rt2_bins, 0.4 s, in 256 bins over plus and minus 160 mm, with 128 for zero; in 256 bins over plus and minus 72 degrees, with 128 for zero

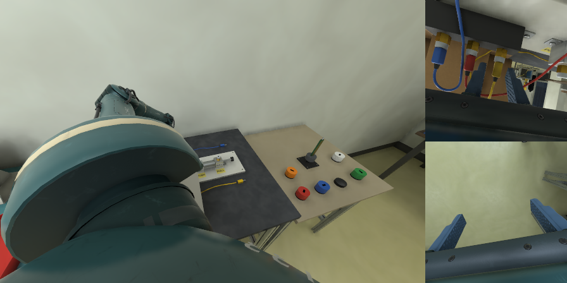R 275 -511 358, 0 0 -100, 0 100 0, 110. L 171 535 96, -29 -80 -53, 95 -32 -3, 34. Base. Head 55 41. Camera 78 69 585, 44 62 -65, 82 -57 0

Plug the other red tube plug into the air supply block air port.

0 128 128 128 128 128 128 0 111 164 142 166 155 148 177 128 128 128 128 128
